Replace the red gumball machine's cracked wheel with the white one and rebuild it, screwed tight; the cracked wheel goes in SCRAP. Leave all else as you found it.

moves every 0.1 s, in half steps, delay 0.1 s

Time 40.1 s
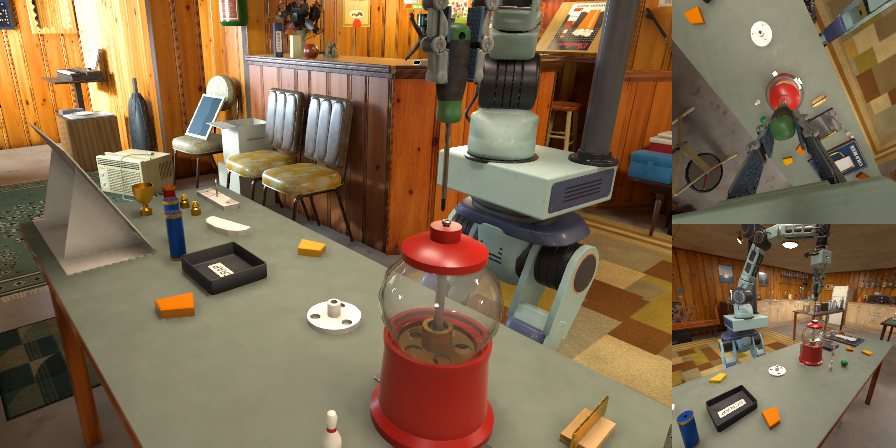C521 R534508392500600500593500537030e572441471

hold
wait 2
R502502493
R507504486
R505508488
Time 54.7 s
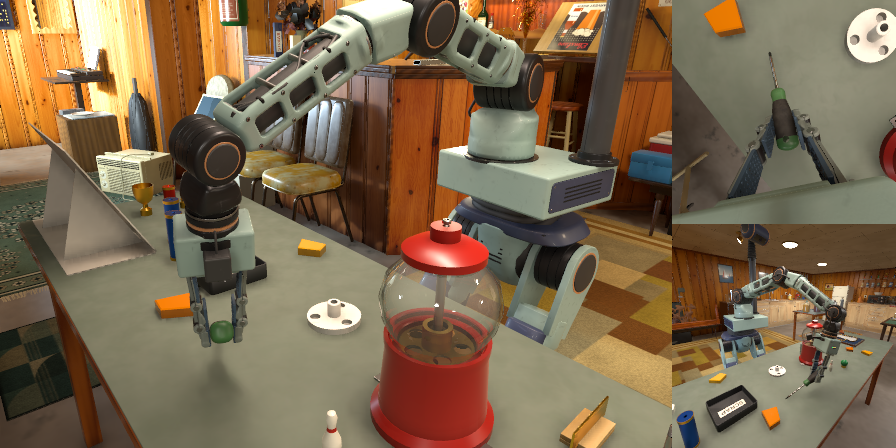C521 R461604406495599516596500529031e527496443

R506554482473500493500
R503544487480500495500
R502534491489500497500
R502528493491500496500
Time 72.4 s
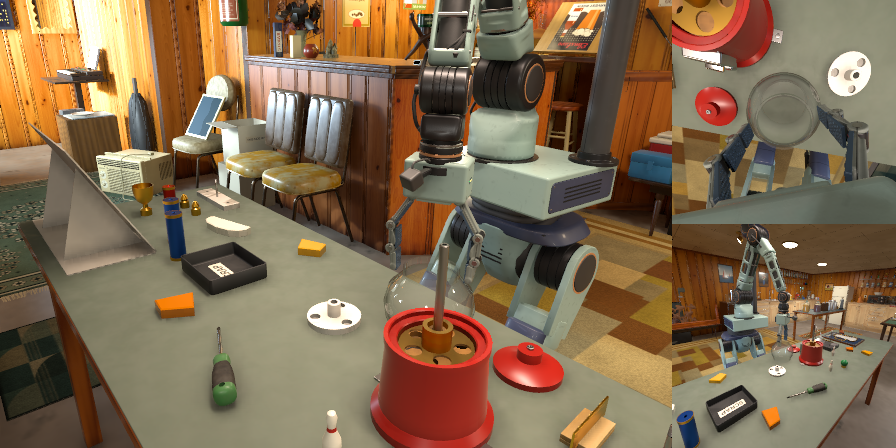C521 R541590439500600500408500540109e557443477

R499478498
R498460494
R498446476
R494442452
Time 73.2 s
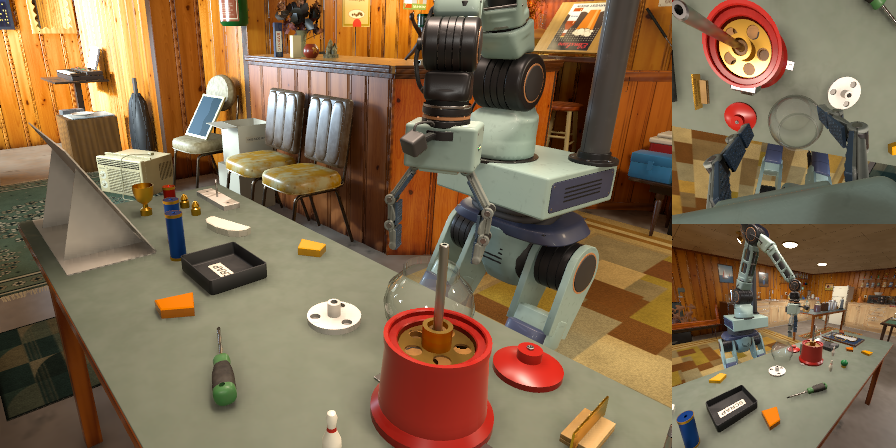C521 R538573417500600500408500540109e559442477

R484488394
R486496398
R488502414
R491508434
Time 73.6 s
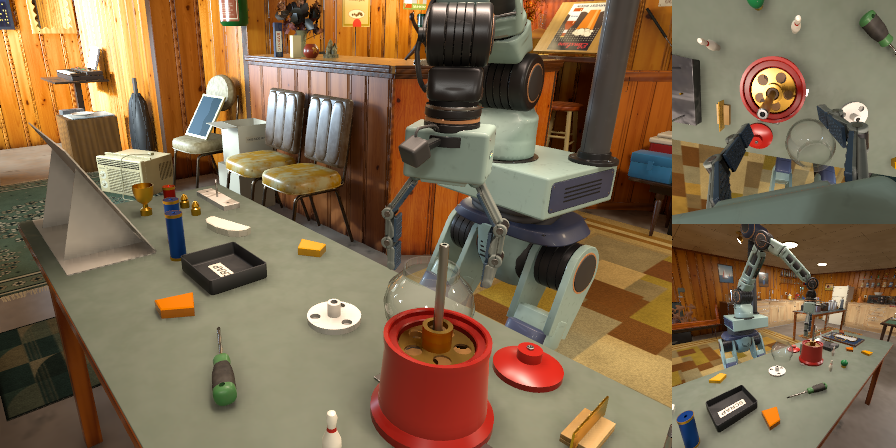C521 R535572396500600501408500540109e553450464

R494518460
R497526480
R498518494
hold
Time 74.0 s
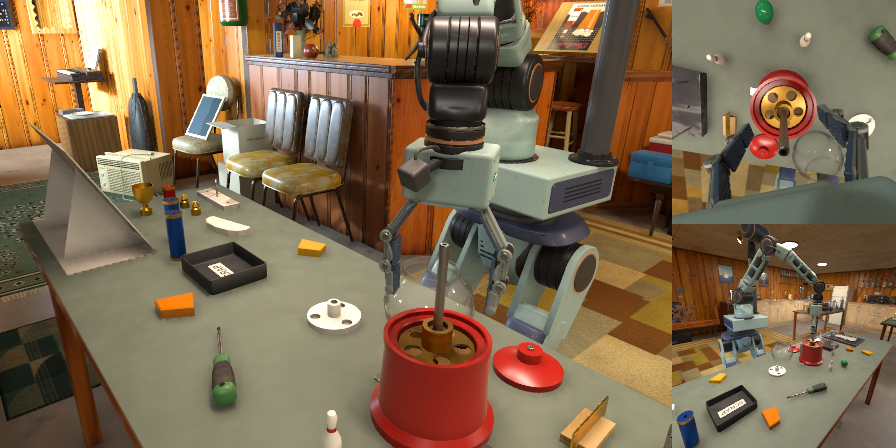C521 R535576390500600500408500540109e551454459

hold
hold
R500514500500500500460
R500528500500500500460
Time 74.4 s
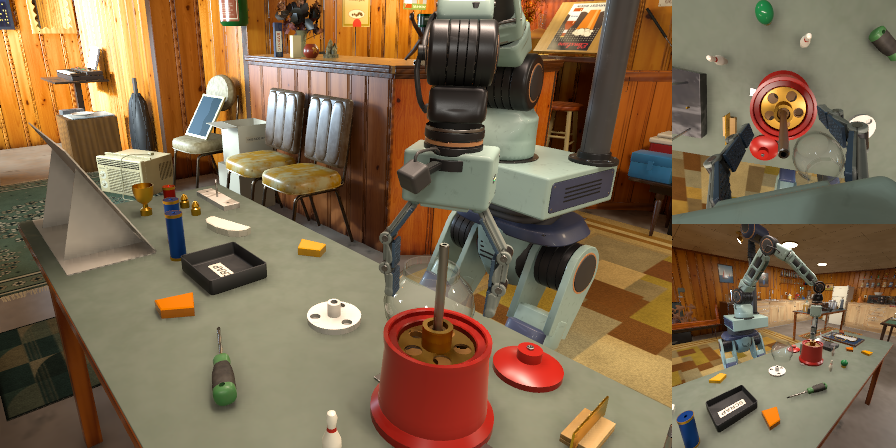C521 R534577390500600500408500540108e551455459

R500538500500500500460
R499538498500500500460
R500532500500500500471
R500524500
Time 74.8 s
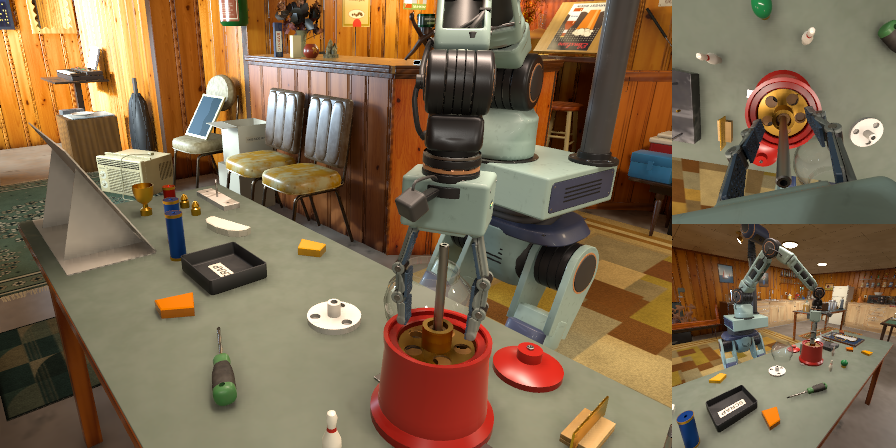C521 R534585390500600500409500540058e549458456

hold
R500504500
hold
hold
R500498500500500500460
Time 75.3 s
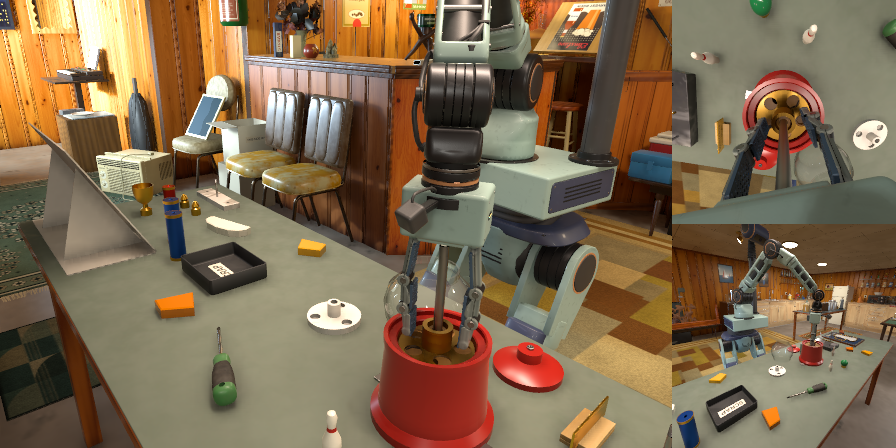C521 R534587390500600500409500540058e549459455

R500498500500500500460
R500500500500500500460
R500500500500500500460
R500500500500500500462
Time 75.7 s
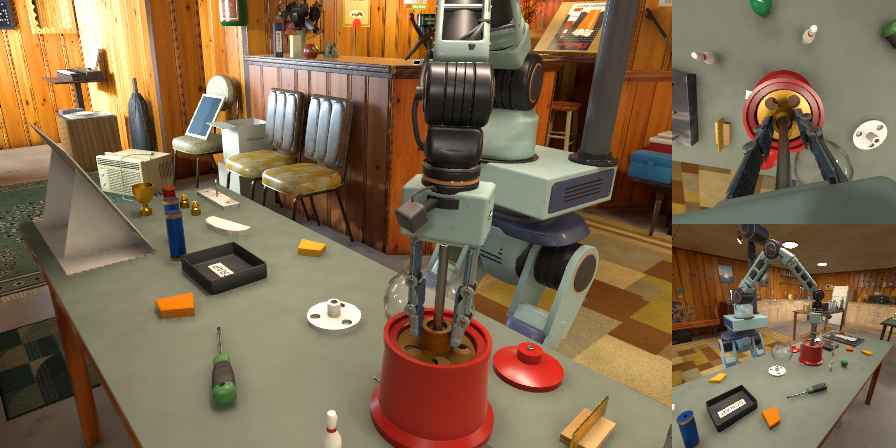C521 R534586390500600500409500540037e549459455

hold
R500498500
R500486500
R500470500
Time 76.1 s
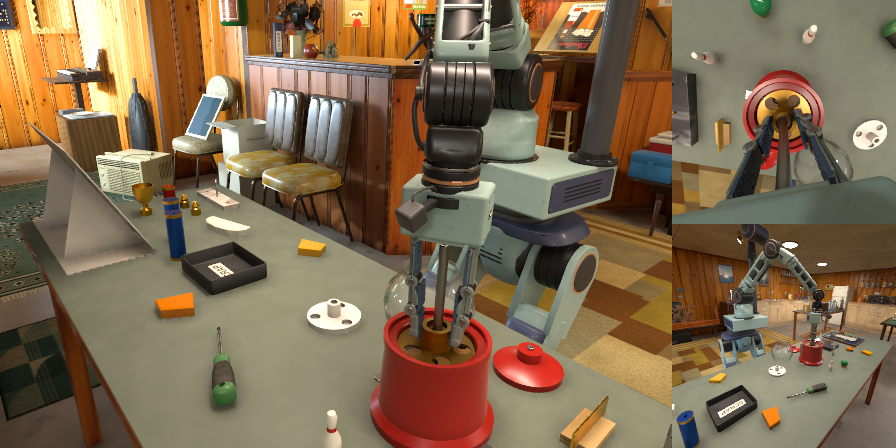C521 R534585390500600500409500540037e549458455

R502446499
R502424499
R500400500
R500388500
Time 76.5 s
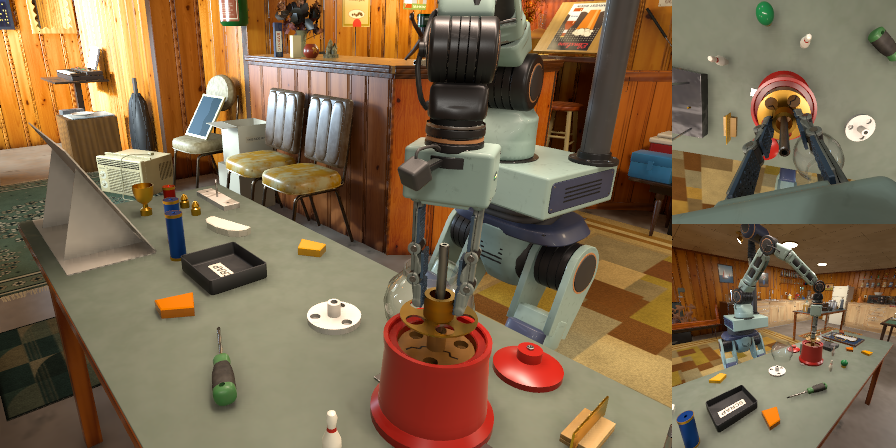C521 R535570390500600500409500540037e553452462

R500384500
R498388501
R489408507
R475436515
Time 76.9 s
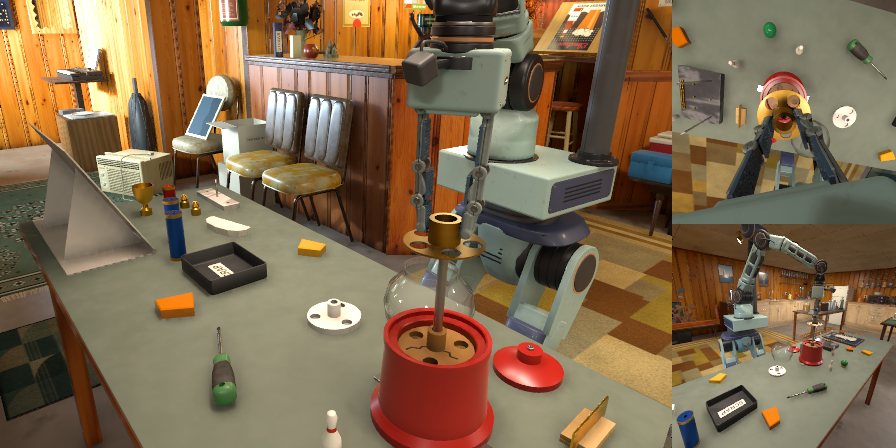C521 R534546390500600500408500540037e558446470

R454472529
R434504540
R424538547
R422562548
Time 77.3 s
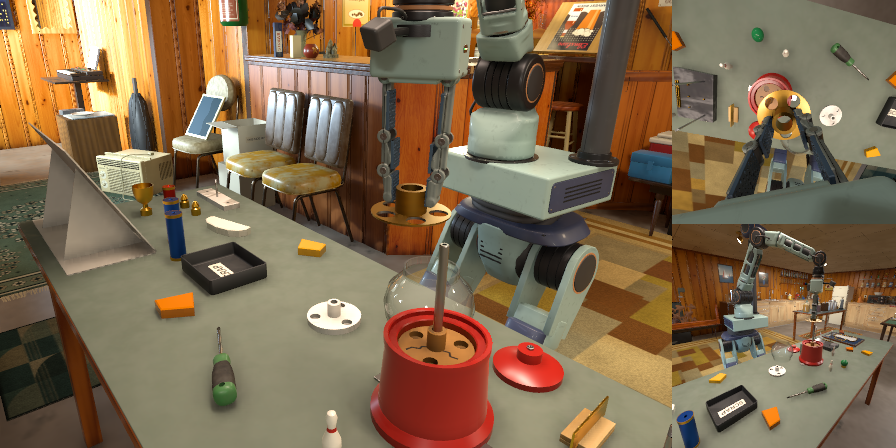C521 R520546398500600500408500540037e554445474

R429580544
R436588540
R441592536
R441596536
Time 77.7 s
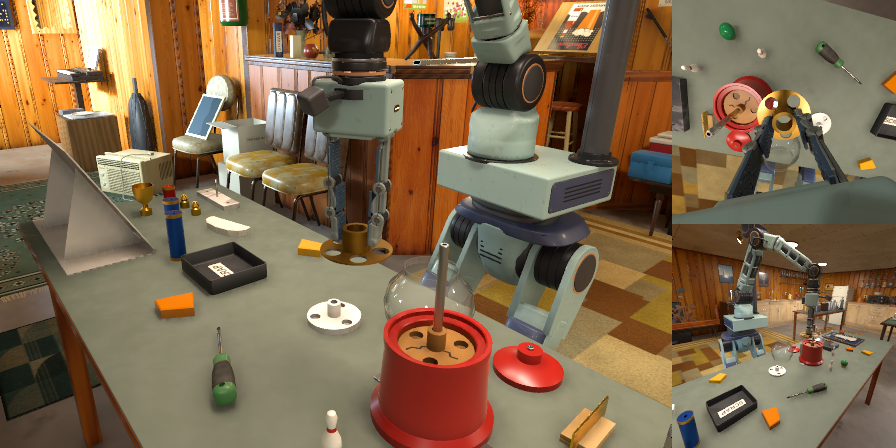C521 R506565407500600500408500540037e545450472

R449600532
R458604528
R468608521
R479610514
